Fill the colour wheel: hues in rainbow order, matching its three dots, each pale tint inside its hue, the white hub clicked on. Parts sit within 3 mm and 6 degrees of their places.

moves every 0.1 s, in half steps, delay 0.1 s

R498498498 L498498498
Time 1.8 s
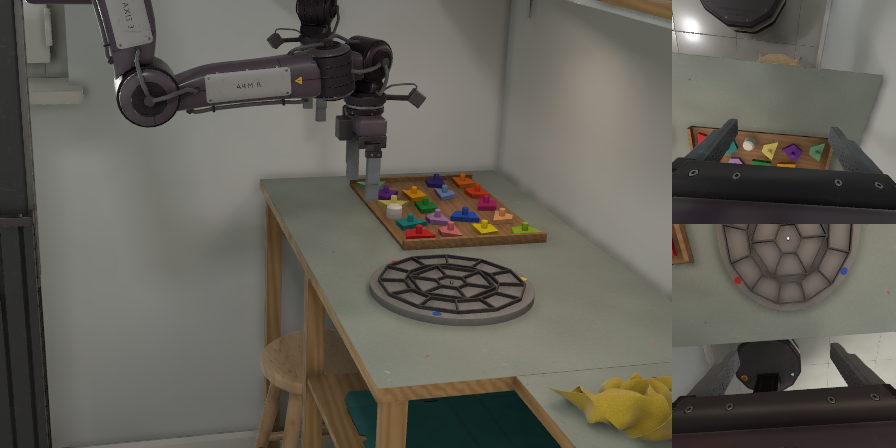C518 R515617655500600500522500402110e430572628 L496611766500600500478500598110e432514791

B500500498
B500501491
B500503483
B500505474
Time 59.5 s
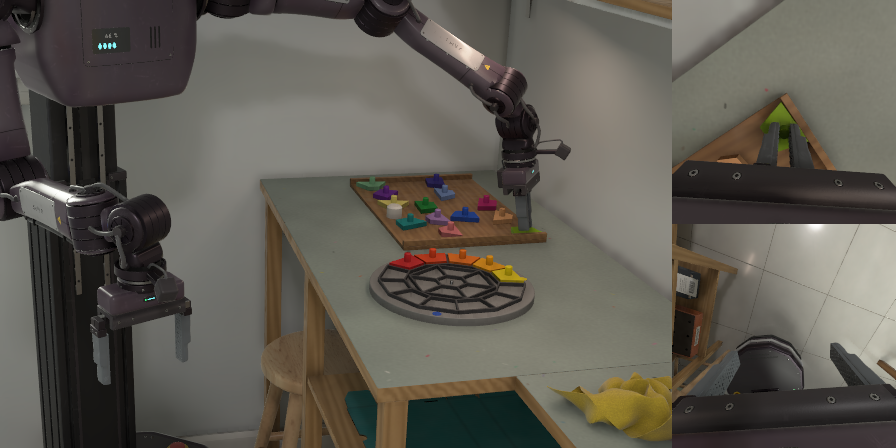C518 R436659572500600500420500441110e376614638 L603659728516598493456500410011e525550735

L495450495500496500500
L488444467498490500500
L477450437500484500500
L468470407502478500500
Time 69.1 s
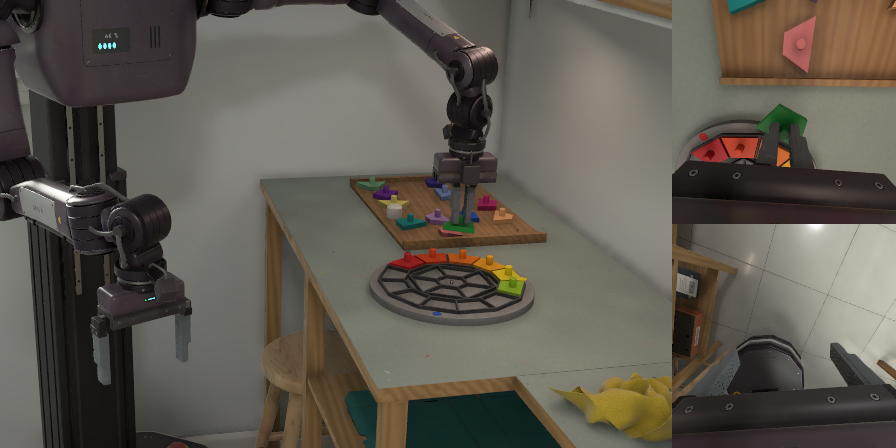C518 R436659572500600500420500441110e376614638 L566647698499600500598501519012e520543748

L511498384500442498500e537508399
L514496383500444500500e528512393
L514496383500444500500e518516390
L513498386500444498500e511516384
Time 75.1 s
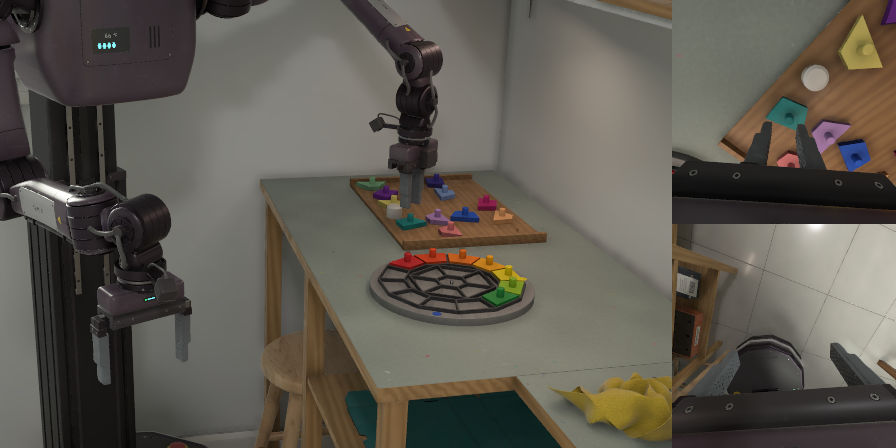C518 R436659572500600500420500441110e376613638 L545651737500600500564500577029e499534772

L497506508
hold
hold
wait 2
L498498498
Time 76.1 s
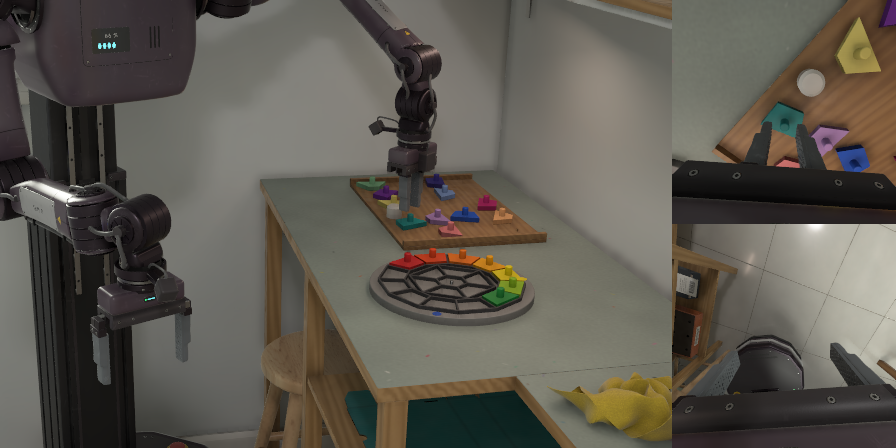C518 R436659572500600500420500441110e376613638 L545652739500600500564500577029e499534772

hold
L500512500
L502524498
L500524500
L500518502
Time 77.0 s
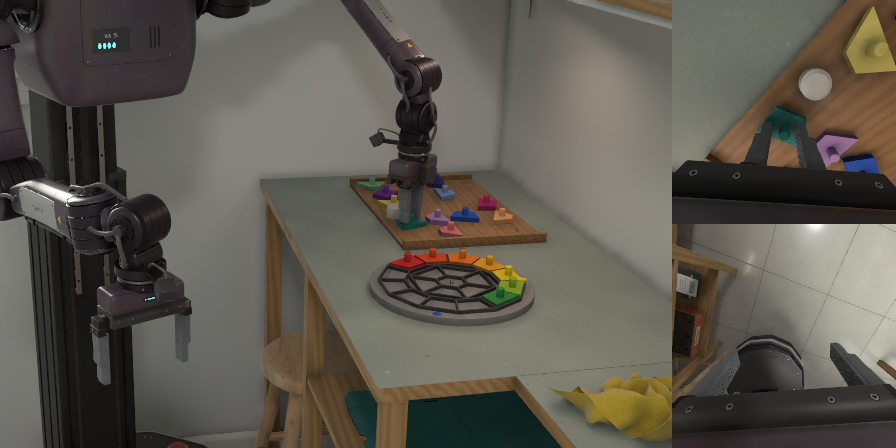C518 R436659572500600500420500441110e376613638 L546659738500600500564500577029e503536769

hold
hold
hold
L498494500
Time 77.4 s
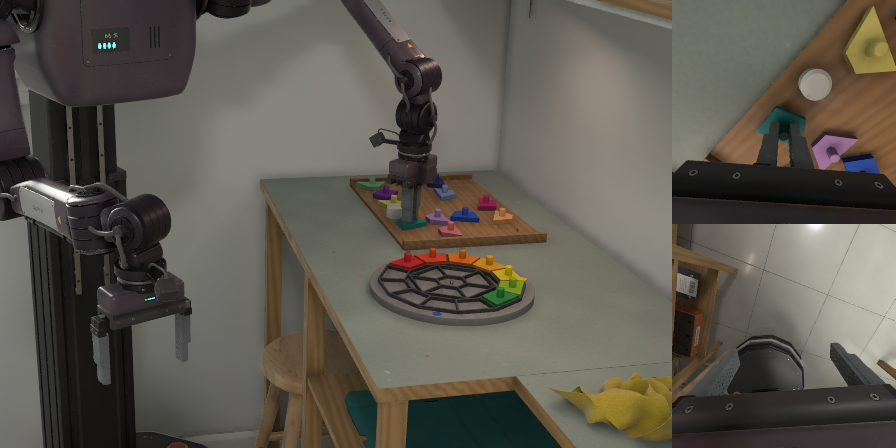C518 R436659572500600500420500441110e376613638 L546659738500600500564500577011e503536769

L498474500
L499452496
L502446468500504500500
L508452436500508500500e512512492
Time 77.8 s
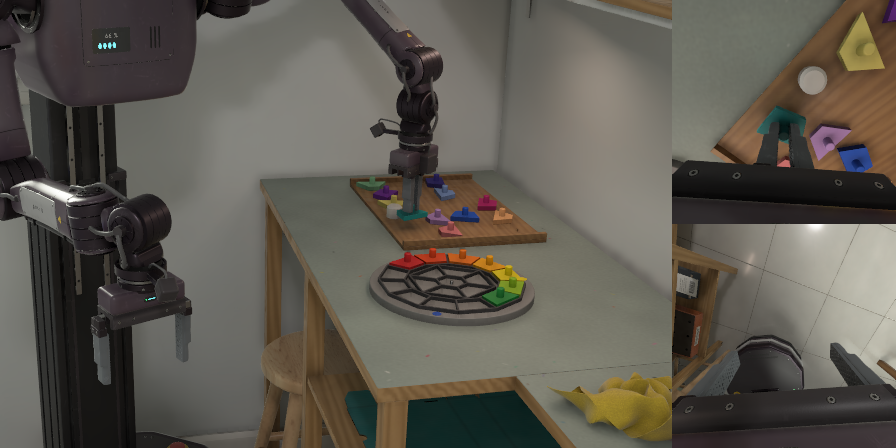C518 R436659572500600500420500441110e376613638 L546652737500600500564500577011e501535771

L513470407500510500500
L517488387500510500500
L516498379500512500500
L515498377500512500500
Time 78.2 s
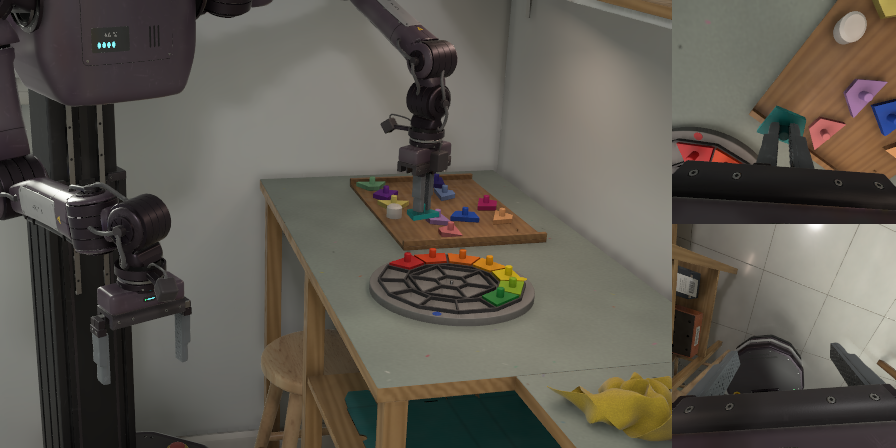C518 R436659572500600500420500441110e376613637 L550647715500600500570500571011e507538766

L514498379500510498500
L516496379500510498500
L516498379500512500500
L516498379500512500500
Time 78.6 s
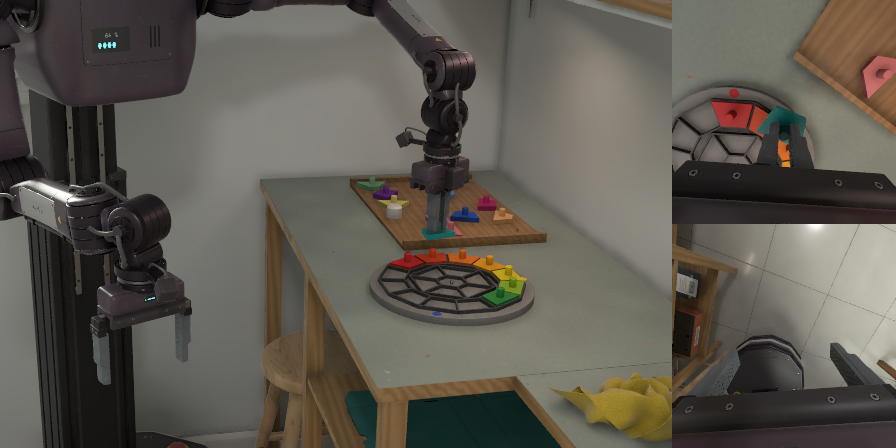C518 R436659572500600500420500441110e376613638 L554647688500600500576500565011e520543748

L516498379500510498500e534516392
L516496379498510498500
L516494381498512500500
L515498387500512500500
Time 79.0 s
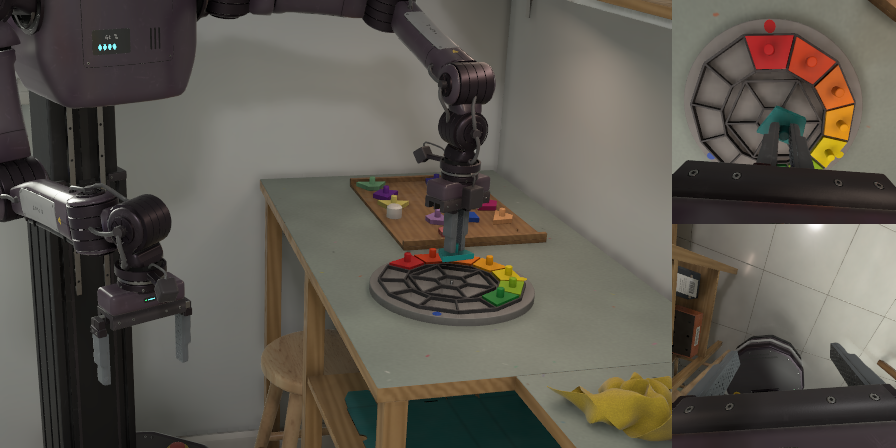C518 R436659572500600500420500441110e376614638 L558647660500600500581500558011e528547725

L513500395500510498500
L511502406500508498500
L507510428498506500500
L505522450498504500500
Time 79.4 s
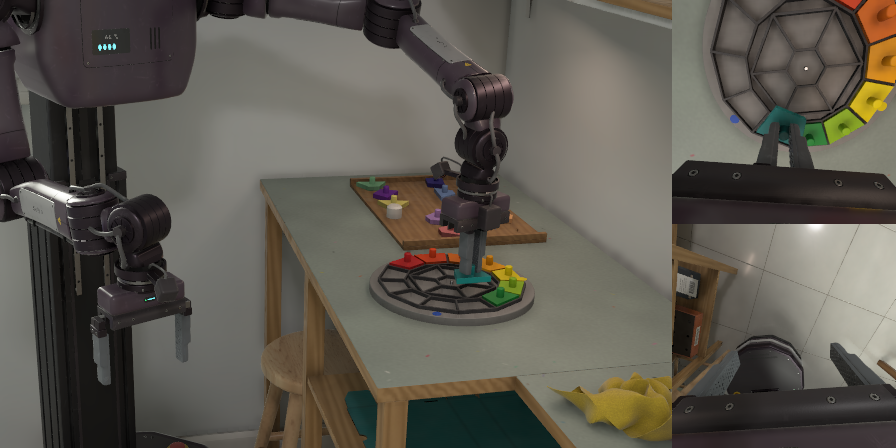C518 R436659572500600500420500441110e376614638 L561648638500600500585500552011e527551700

L503528474
L499526494
L498516502
hold
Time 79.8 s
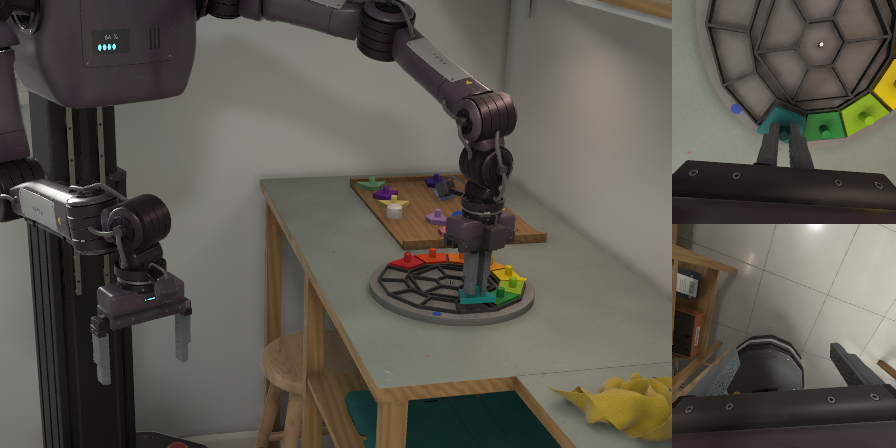C518 R436659572500600500420500441110e376614638 L562654633500600500586500551011e524555690

hold
hold
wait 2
L495496503
L493496503
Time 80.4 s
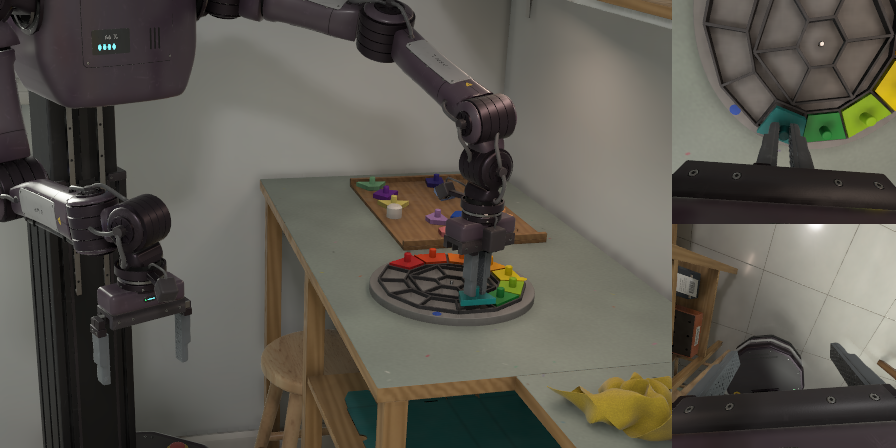C518 R436659572500600500420500441110e376614638 L562654633500600500586500551011e524555689

hold
hold
hold
L498502502
L498508502
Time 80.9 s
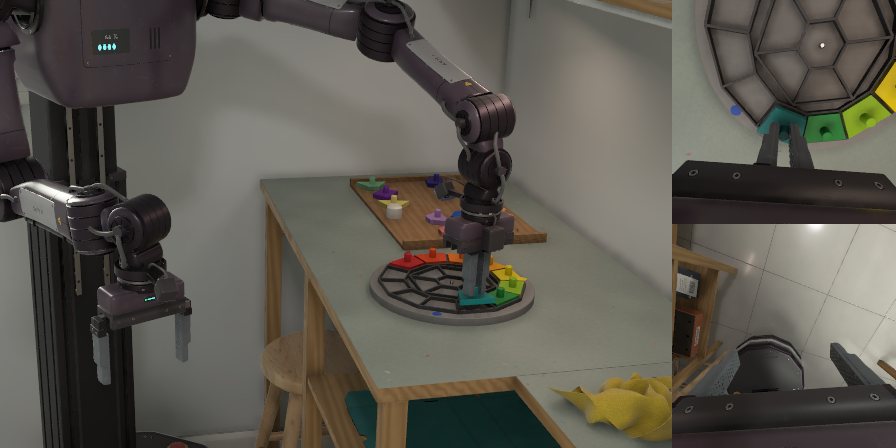C518 R436659572500600500420500441110e376614638 L562654633500600500586500551011e524555690

L495510503500502500500
L496508501
L496508501
L496506501
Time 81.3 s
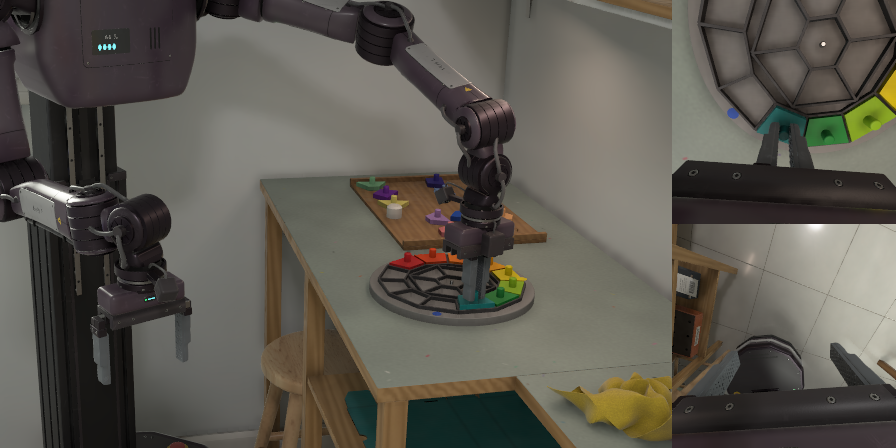C518 R436659572500600500420500441110e376614638 L562657633499600500586501550011e523556689

L498502502
hold
hold
L498500502500500498517
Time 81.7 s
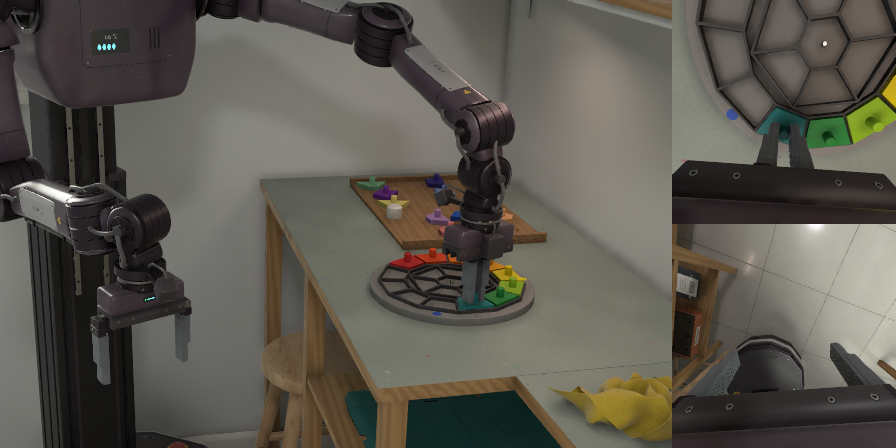C518 R436659572500600500420500441110e376614638 L562657633500600500586500550011e523557688

hold
hold
hold
hold
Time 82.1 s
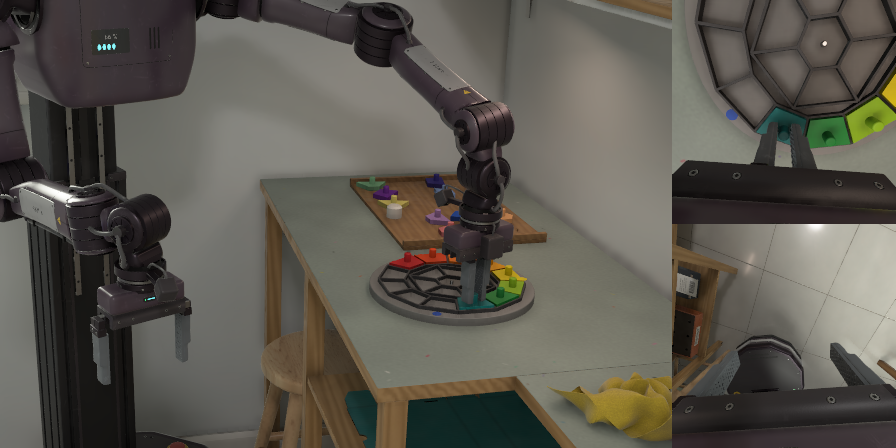C518 R436659572500600500420500441110e376614638 L562658633500600500586500550022e523557688

hold
L495484503
L497462506
L500454524e513470529
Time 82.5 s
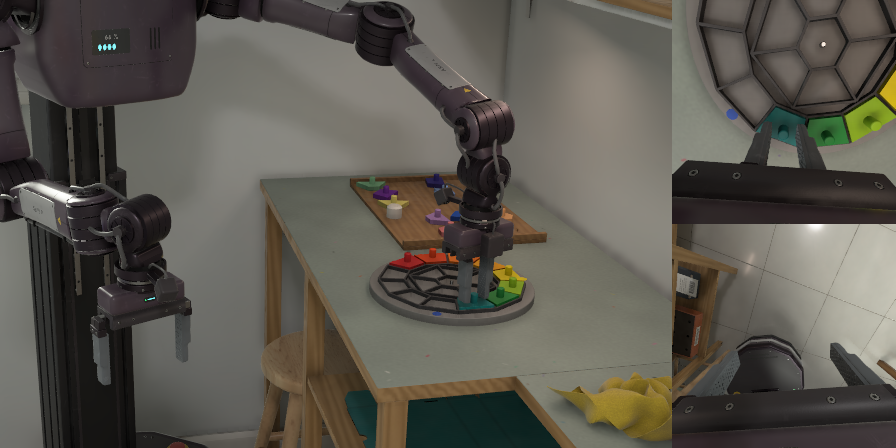C518 R436659572500600500420500441110e376614638 L562656633500600500586500550028e523556689

L502462557
L506476587
L509488605
L509496614
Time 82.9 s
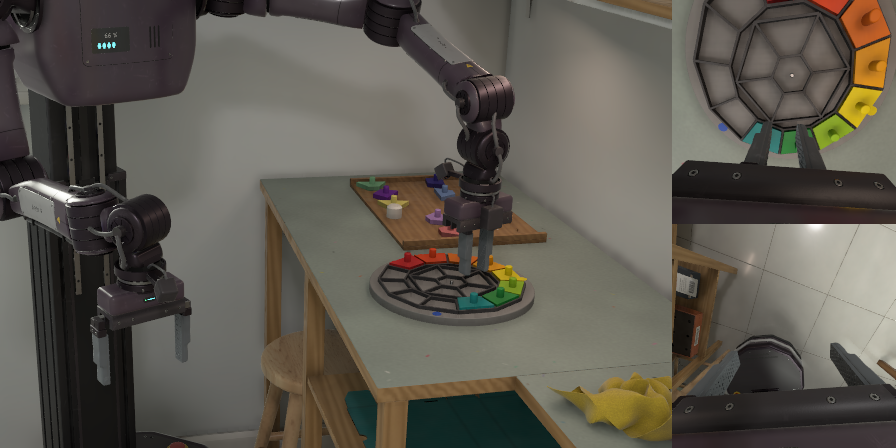C518 R436659572500600500420500441110e376613638 L564649647501600500586499550028e528550703

L509498616
L509498616
L511498616
L511498616
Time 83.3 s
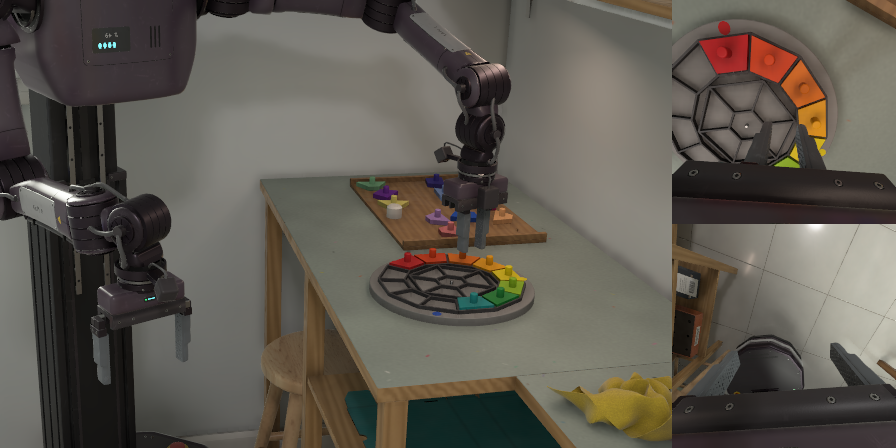C518 R436659572500600500420500441110e376613638 L566649673500600500586500550028e527548726

L511498616
L509498616
L509498618
L511496616
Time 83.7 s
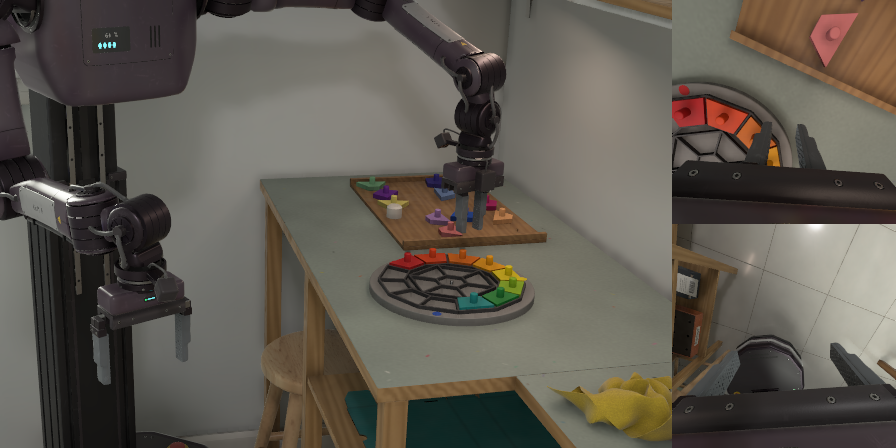C518 R436659572500600500420500441110e376613638 L569649699500600500586500550028e522545743

L511498616
L511498616
L510498612
L509498605
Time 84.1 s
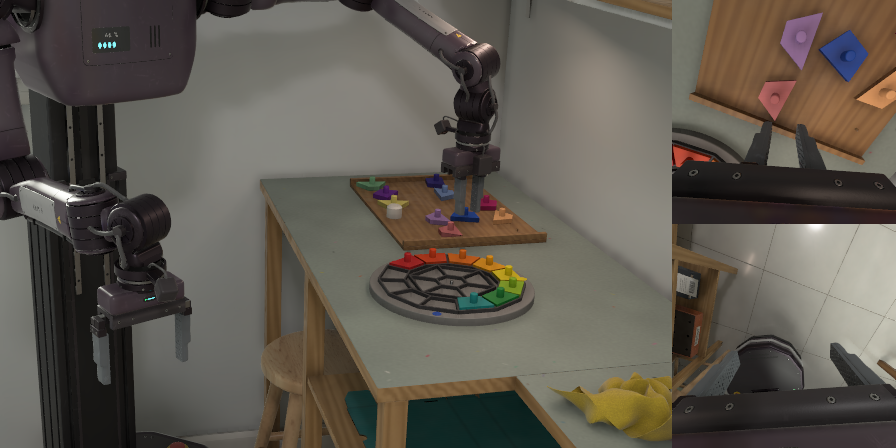C518 R436659572500600500420500441110e376613638 L573649725500600500586500550028e516542755

L507498593
L506500578e494504509
L506504566e497508504
L503508547
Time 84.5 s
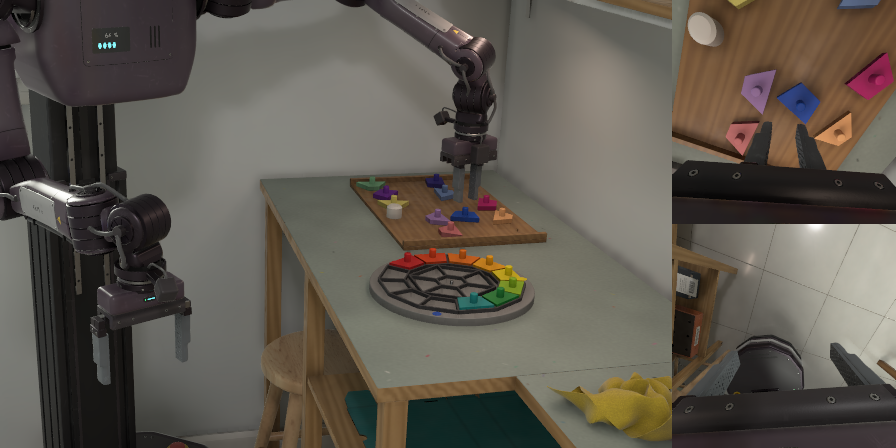C518 R436659572500600500420500441110e376613638 L575649745500600500586500550028e512540760

L500514533
L499514518500500500500
hold
hold
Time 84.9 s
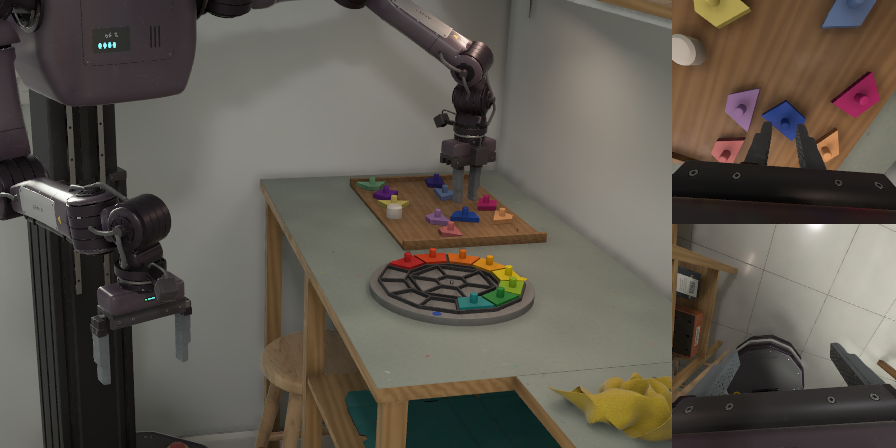C518 R436659572500600500420500441110e376613638 L576652751500600500586500550028e513541759

hold
hold
L500512500
L502524500
L500524500
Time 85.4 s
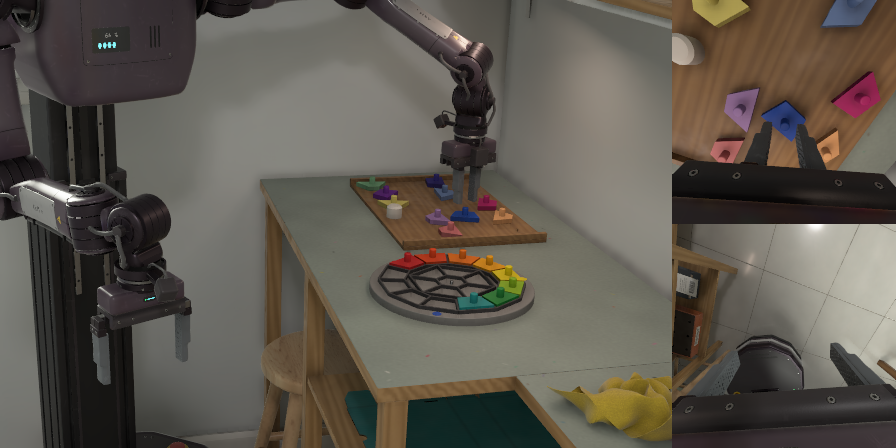C518 R436659572500600500420500441110e376613638 L576653751500600500586500550028e513541759

L498518500
L496510501
L496506499500500500472
hold
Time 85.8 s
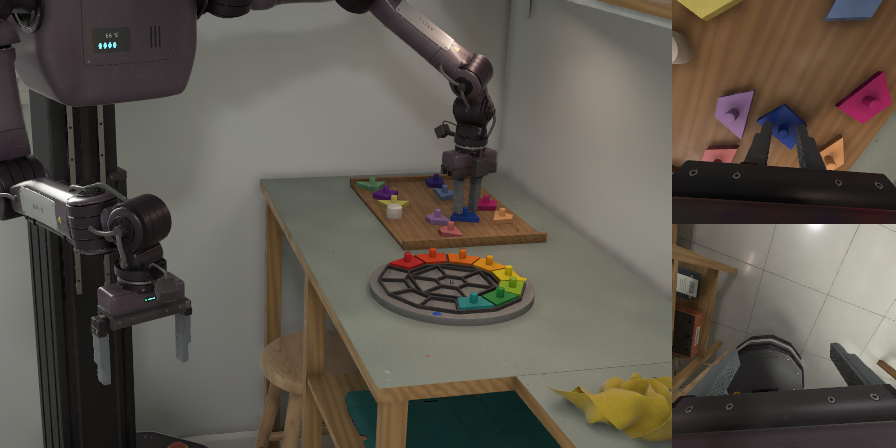C518 R436659572500600500420500441110e376613638 L576658751500600500586500550028e515542756

hold
hold
hold
hold
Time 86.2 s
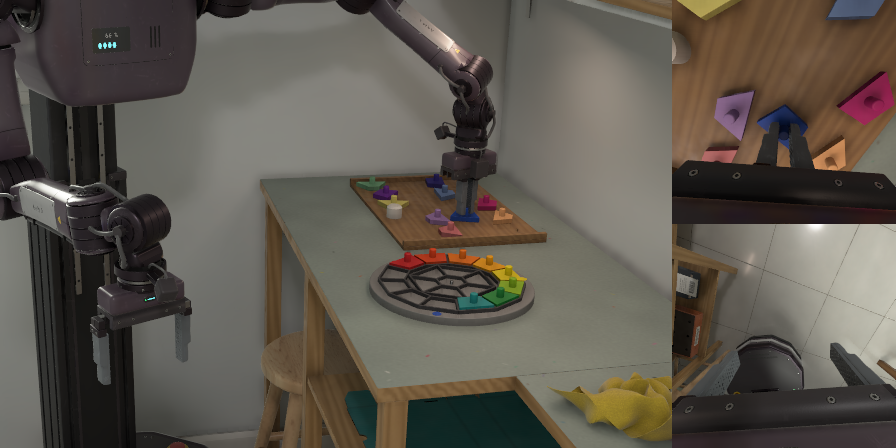C518 R436659572500600500420500441110e376613638 L576659751500600500586500550011e516543756

L498494502
L498472502
L495450495
L488446467
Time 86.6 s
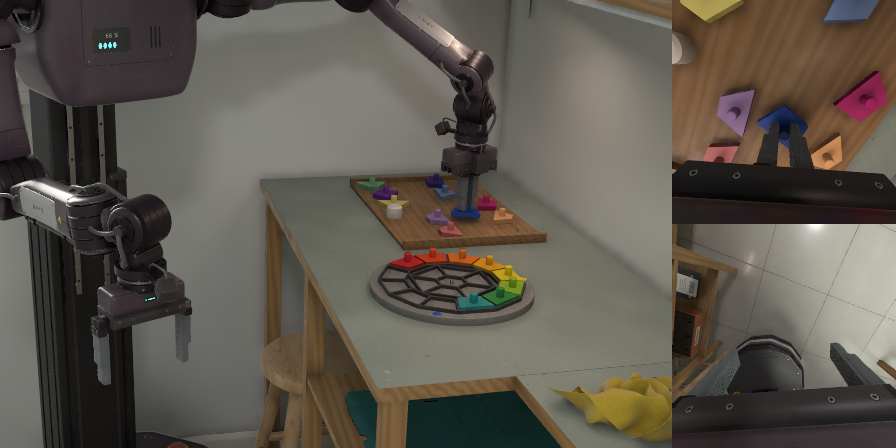C518 R436659572500600500420500441110e376613638 L576655751500600500586500550011e515542757

L481452436500502500500
L476470408500504500500
L472488389500506500500
L472496379500506500500
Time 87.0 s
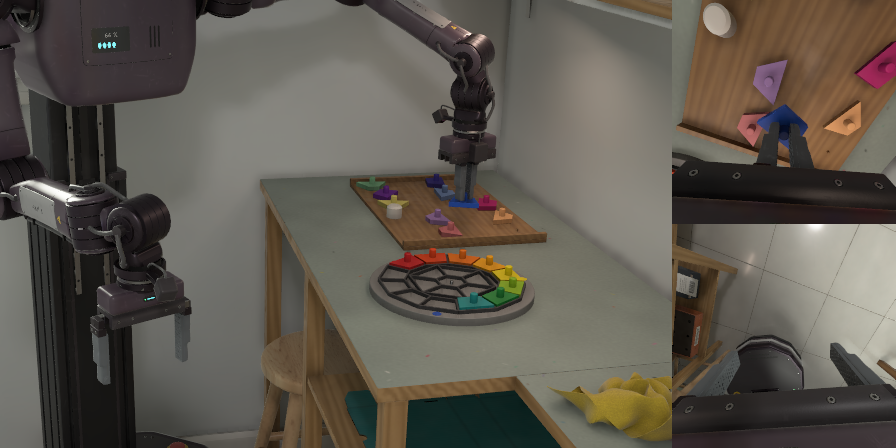C518 R436659572500600500420500441110e376613638 L572647735500600500587500549011e512540761

L469498380500504502500
L469498380500504502500
L469498382500506500500
L469498380498506500500
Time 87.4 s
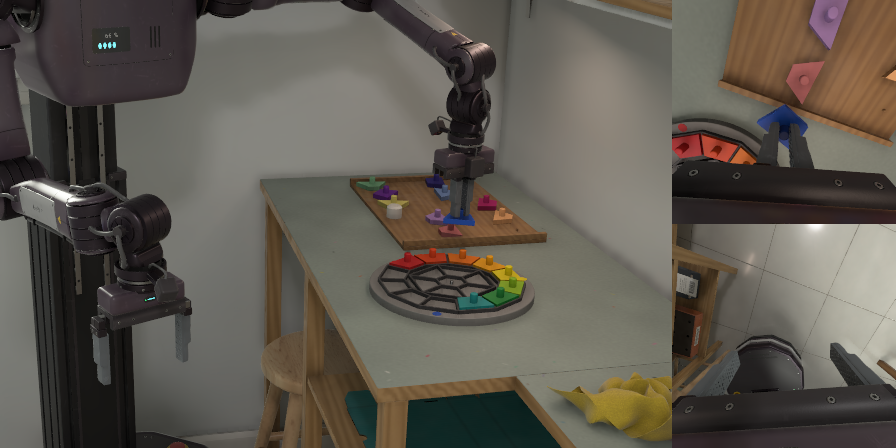C518 R436659572500600500420500441110e376613638 L566647708500600500589500545011e517542754

L467498380500504500500
L469498382500504500500
L469498380500506500500e532510416
L469498380500506500500
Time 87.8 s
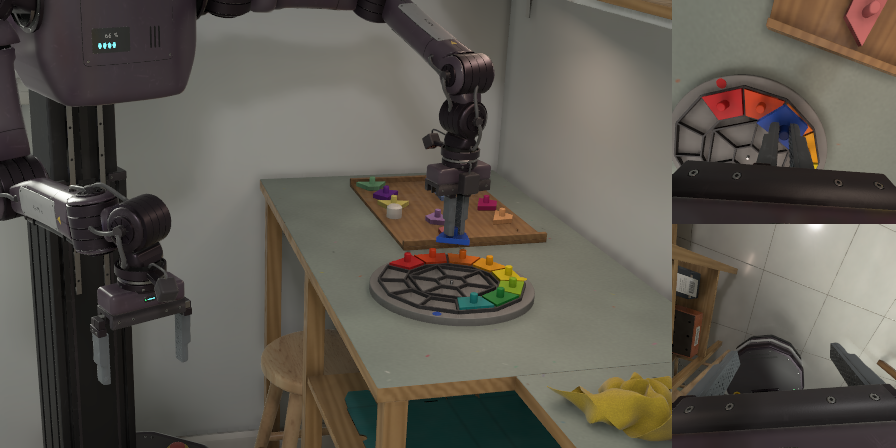C518 R436659572500600500420500441110e376613638 L559647681499600500591500542011e524545740

L471496381498504498500
L471498385498504500500
L470498387500506500500
L470500397
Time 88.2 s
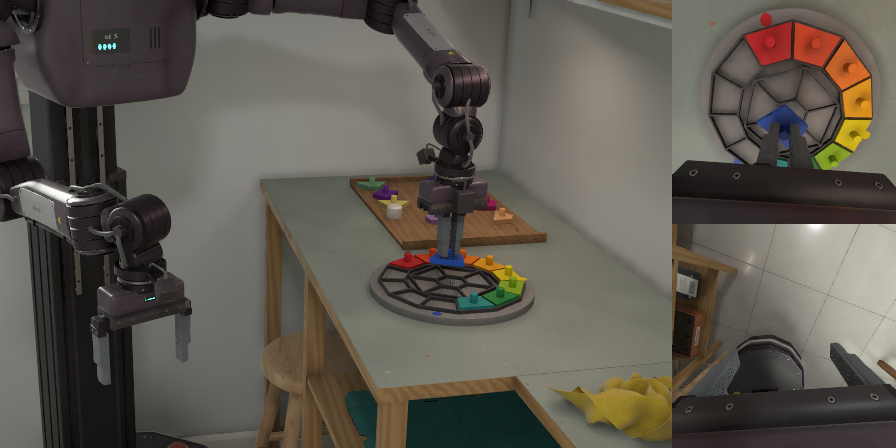C518 R436659572500600500420500441110e376614638 L553647655500600500592501538011e528548721

L474502408500504498500
L481510429
L485520448498502500500
L493528474
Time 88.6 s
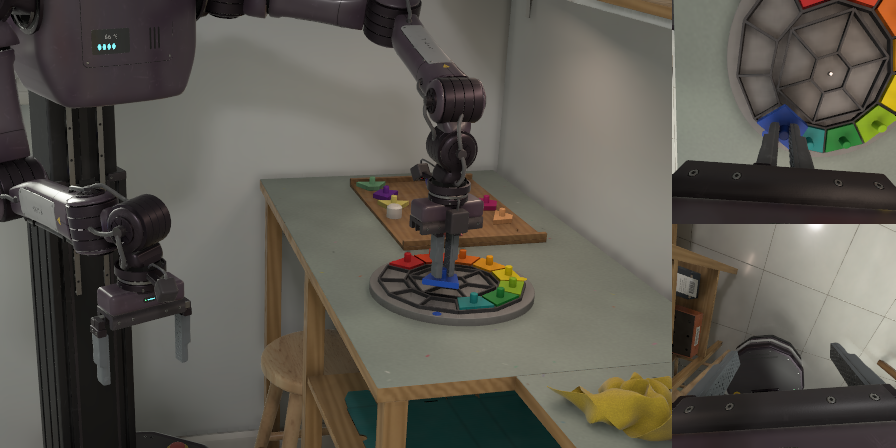C518 R436659572500600500420500441110e376614638 L549649636500600501593500536011e528551702

L497528493
L498516502
hold
hold
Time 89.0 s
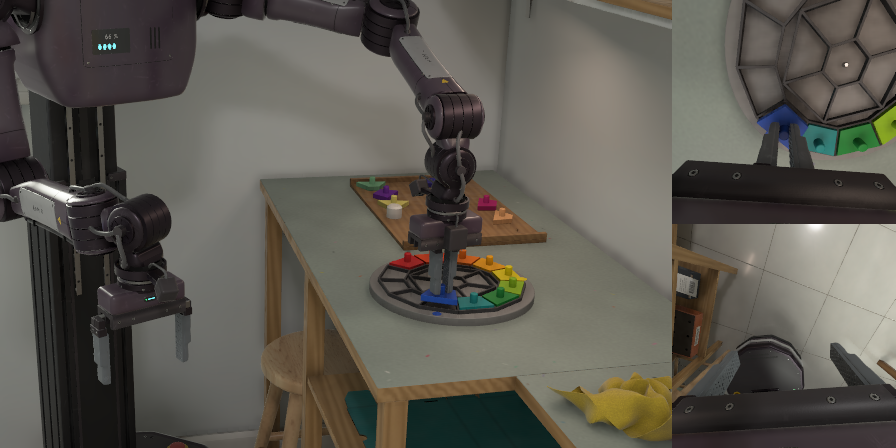C518 R436659572500600500420500441110e376614638 L548654634500600500594500535011e526554698

hold
L498502502
L498508502e499500486
L496510501
L496508499
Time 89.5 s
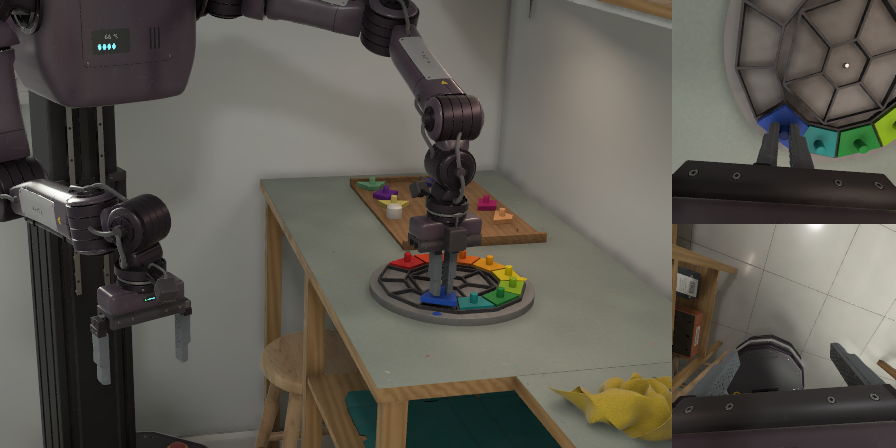C518 R436659572500600500420500441110e376614638 L548655634500600500594500535011e526554697

L496508501
L498508502
hold
hold
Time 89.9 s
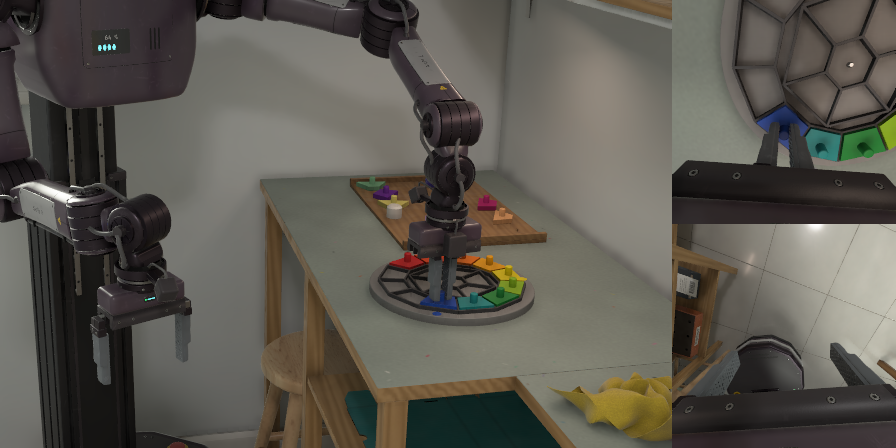C518 R436659572500600500420500441110e376614638 L548657634500600500593500535011e526555697

hold
hold
L496500501500500500517
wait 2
L498498502
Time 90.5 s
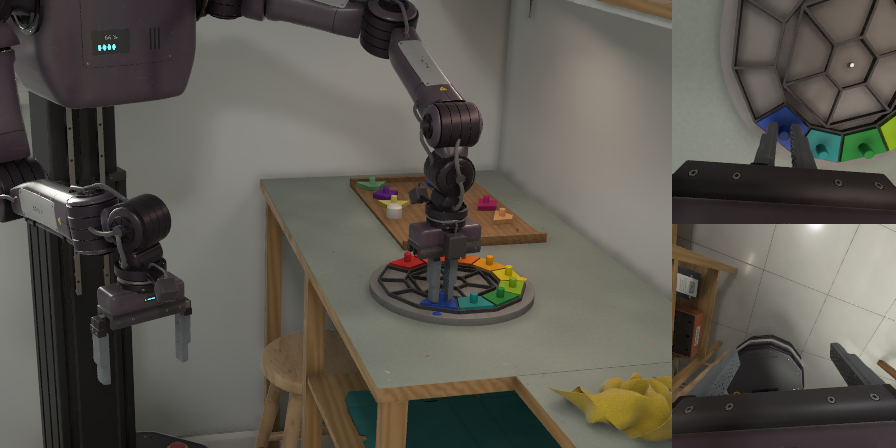C518 R436659572500600500420500441110e376614638 L548658634500600500594500535022e526555697

hold
hold
L498484502
L497462504502500500500
L499454526
